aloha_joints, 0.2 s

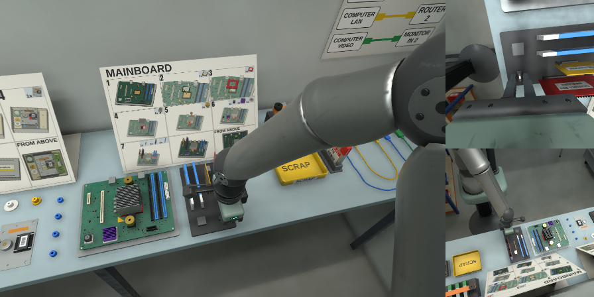R joints -5 27 18 127 -19 27 -52, 415 140 24, 2 0 -100, 100 0 2, 14. Torso joints 503. Base. Camera 135 258 668, 60 -20 -78, -24 -97 6
[-0.089, 0.474, 0.311, 2.221, -0.327, 0.468, -0.914, 0.13, 0.503, 0.000, 0.000, 0.000]

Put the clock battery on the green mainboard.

[-0.090, 0.478, 0.308, 2.223, -0.331, 0.459, -0.912, 0.13, 0.503, 0.000, 0.000, 0.000]
